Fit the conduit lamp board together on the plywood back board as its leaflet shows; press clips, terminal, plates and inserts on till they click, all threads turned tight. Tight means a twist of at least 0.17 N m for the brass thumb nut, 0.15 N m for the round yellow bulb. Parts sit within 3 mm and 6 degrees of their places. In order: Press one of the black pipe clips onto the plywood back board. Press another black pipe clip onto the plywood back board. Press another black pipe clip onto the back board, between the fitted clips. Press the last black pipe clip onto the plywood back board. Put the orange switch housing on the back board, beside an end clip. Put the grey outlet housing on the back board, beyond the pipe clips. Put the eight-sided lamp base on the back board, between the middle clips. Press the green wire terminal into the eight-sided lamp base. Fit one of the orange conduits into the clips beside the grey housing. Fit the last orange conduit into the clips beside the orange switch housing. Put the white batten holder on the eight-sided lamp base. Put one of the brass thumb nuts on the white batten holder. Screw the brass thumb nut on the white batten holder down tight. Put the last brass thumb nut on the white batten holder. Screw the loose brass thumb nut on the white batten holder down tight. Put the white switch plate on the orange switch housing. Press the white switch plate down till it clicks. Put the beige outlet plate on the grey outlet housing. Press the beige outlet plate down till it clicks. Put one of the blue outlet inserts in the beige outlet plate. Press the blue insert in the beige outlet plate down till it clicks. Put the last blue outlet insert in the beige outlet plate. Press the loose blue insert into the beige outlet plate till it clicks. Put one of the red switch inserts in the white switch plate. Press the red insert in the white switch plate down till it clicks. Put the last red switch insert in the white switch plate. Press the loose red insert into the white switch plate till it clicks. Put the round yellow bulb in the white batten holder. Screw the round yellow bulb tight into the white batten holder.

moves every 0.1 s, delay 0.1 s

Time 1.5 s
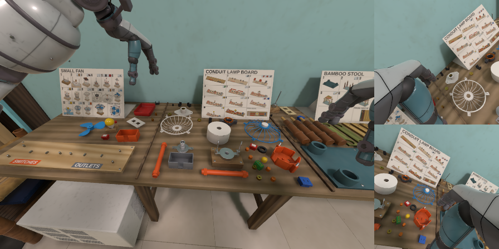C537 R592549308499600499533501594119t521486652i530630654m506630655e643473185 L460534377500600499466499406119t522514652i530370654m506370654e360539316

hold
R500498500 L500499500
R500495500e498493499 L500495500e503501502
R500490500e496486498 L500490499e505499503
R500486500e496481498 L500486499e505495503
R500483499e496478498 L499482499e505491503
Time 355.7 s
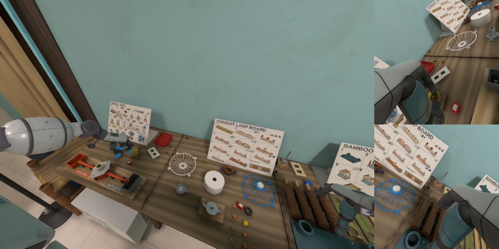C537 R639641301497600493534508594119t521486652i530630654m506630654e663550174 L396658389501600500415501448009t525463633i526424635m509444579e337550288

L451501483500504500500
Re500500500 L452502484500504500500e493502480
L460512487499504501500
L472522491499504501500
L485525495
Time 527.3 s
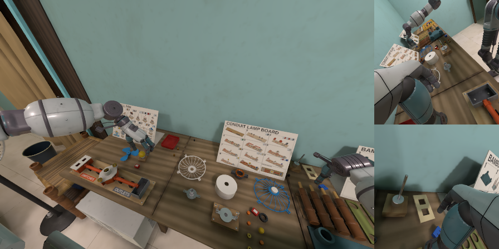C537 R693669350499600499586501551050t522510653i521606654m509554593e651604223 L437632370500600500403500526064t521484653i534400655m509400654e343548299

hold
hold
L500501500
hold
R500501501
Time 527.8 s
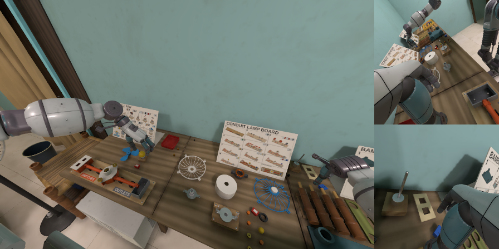C537 R693671350500600500586500551050t522510653i521606654m509554593e650605223 L437632370500600500403500526064t521484653i534400655m509400654e343548299

R498508505
R496516510
R495520513
R496519514
R497518509
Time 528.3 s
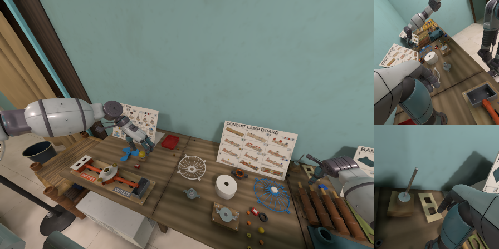C537 R692676355499600500586501551052t518508653i521606654m509554593e648608228 L437632370500600500403500526064t521484653i534400655m509400654e343548299

R497522503500500499500t506503501e495505505
R499522500t510504501
Rt512504502
Rt515505502
Rt516505502
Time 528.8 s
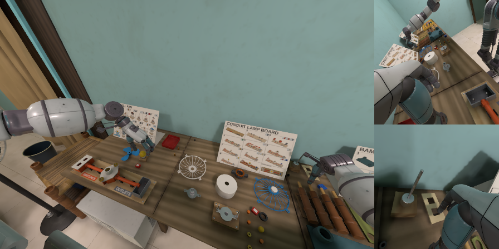C537 R692678358497600497586504551053t513507652i521606654m509554593e648608234 L437633371500600500403500526064t521484653i534400655m509400654e344548301

R499519500t517506502
R499514500t519506502
R499510500t520506502
R500509501t520506502
Rt519506501
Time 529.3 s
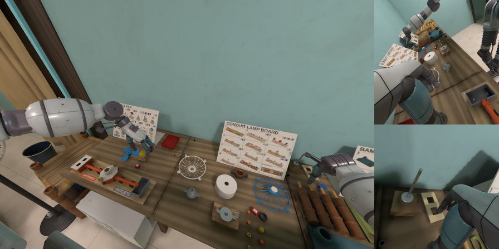C537 R691678357497600497586504551050t525510654i521606654m509554593e647608233 L437633370500600500403500526064t521484653i534400655m509400654e343548300

Rt495499500
Rt489496499
Rt489496499
hold
R501503499
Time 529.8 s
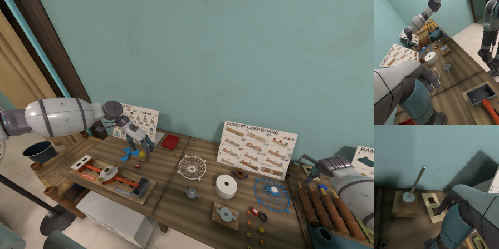C537 R691679357500600500586500551050t523510653i521606654m509554593e647609231 L437632370500600500403500526064t521484653i534400655m509400654e343548300

R501504499t499500500
R500503499
hold
hold
hold
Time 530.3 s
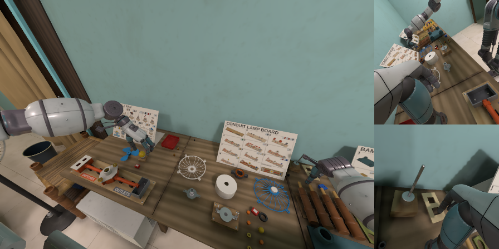C537 R691680357500600500586500551050t522510653i521606654m509554593e647609231 L437632370500600500403500526064t521484653i534400655m509400654e343548300

R500495499501503500500
R500487499503507501500
R499481497505512501500
R497481494505515502500
R495482491506516502500
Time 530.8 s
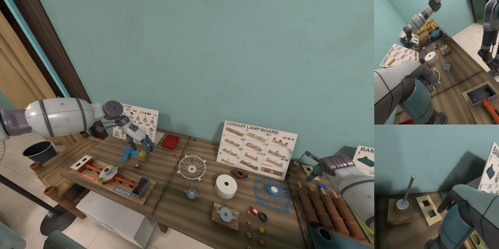C537 R691672356499600507593499536050t522510653i521606654m509554593e647609228 L437632370500600500403500526064t521484653i534400655m509400654e343548300

R493486490505516502500
R495499492503512502500
R497510496502506502500
hold
R500504500500501500500
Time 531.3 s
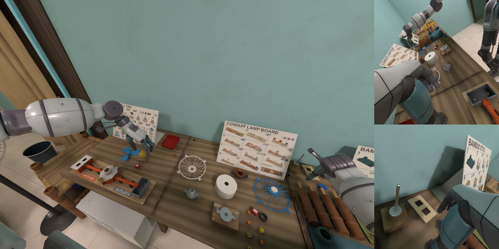C537 R688671352497599514598500519050t522510653i521606654m509554593e646612225 L437633370500600500403500526064t521484653i534400655m509400654e343548300

hold
hold
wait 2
R499500501
R499499501
hold
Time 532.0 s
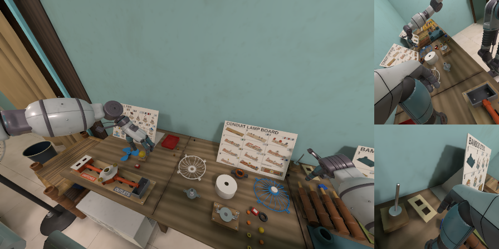C537 R688671353498599514598500518050t522510653i521606654m509554593e646612226 L437632370500600500403500526064t521484653i534400655m509400654e343548300

hold
hold
R501508507
R501517514e494504516
R501521517
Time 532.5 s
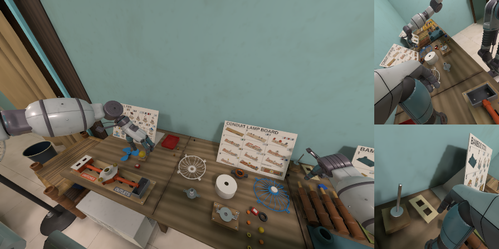C537 R689674356497599514598500518050t522510653i521606654m509554593e644613230 L437632370500600500403500526064t521484653i534400655m509400654e343548300

R501520517
R501517511
R500514504
R501508500
hold
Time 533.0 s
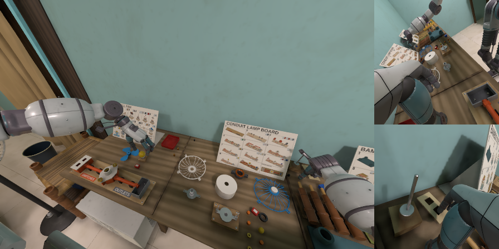C537 R689682361498599513598500518050t522510653i522606654m509554593e641615235 L437632370500600500403500526064t521484653i534400655m509400654e343548299

hold
hold
R500501500
R500502500
hold
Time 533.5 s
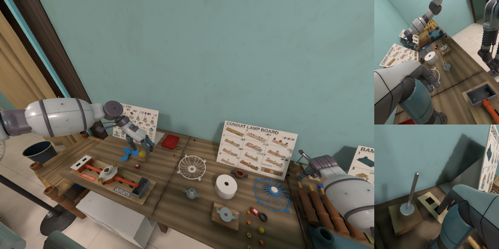C537 R689683361498599514598500518050t522510653i522606654m509554593e641616235 L437632370500600500403500526064t521484653i534400655m509400654e343548299

hold
hold
R500501499
R500502499
hold
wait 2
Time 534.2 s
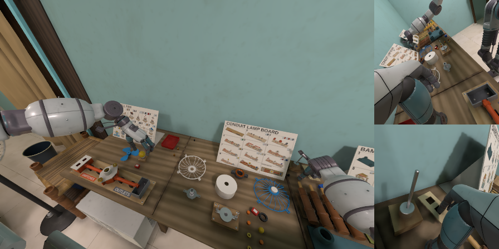C537 R689684360498599514598500518050t522510653i522606654m509554593e640616235 L437632370500600500403500526064t521484653i534400655m509400654e343548300

R503500500
R506500499
R509500498
R511500497
R512500497
R512500498
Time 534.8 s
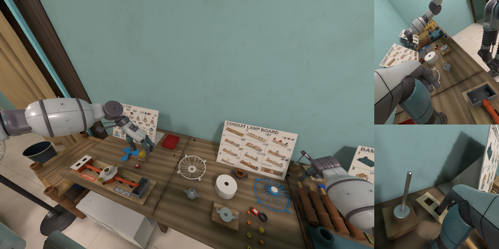C537 R693683359498599514598500518050t522510653i522606654m509554593e641615235 L437632370500600500403500526064t521484653i534400655m509400654e343548300

R512500498
R511500497
R508498498
R504497499
R501497500
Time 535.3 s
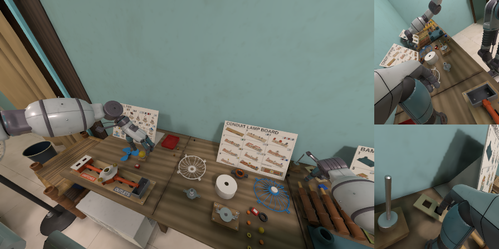C537 R698683358498599514598500518050t522510653i522606654m509554593e642614235 L437633370500600500403500526064t521484653i534400655m509400654e343548299

hold
hold
hold
R500490500
R500478500e508490496
R499465498
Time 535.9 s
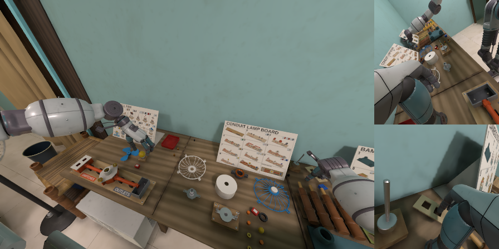C537 R699680358498599514598500518050t522510653i522606654m509554593e644612234 L437632370500600500403500526064t521484653i534400655m509400654e343548299

R496459496
R494457494
R492456491
R489457488e513484485
R485459485
